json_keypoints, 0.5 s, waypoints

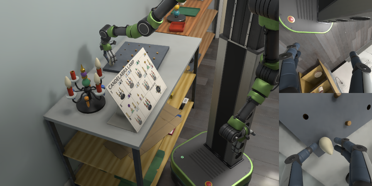R 325 -753 842, -5 26 -97, -17 95 26, 43, tips 0 -30 146, 12 30 146, -12 30 147. L 20 221 665, -39 0 -92, -92 0 39, 126, tips 0 75 145, 12 -74 147, -12 -74 147. Base. Camera 943 753 1810, -38 -69 -62, -84 53 -7
{"right": {"points": [331.2, -783.6, 957.9, 330.3, -782.8, 833.9, 319.7, -722.8, 850.4], "thumb": [0.0, -30.4, 145.6], "index": [11.5, 29.7, 146.4], "middle": [-11.5, 30.0, 146.8]}, "left": {"points": [67.0, 221.3, 775.8, -47.2, 221.2, 694.0, 87.2, 221.3, 636.8], "thumb": [0.0, 75.2, 145.4], "index": [11.5, -74.1, 146.5], "middle": [-11.5, -74.1, 146.5]}, "base": [0.0, 0.0, 0.000]}

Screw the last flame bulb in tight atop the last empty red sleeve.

{"right": {"points": [330.7, -783.8, 948.7, 328.2, -769.6, 828.3, 322.0, -736.5, 837.4], "thumb": [0.0, -20.8, 145.6], "index": [11.5, 20.4, 146.4], "middle": [-11.5, 20.6, 146.8]}, "left": {"points": [66.0, 221.8, 776.1, -47.4, 221.4, 693.2, 87.6, 221.9, 637.3]}, "base": [-0.6, -0.4, 0.000]}
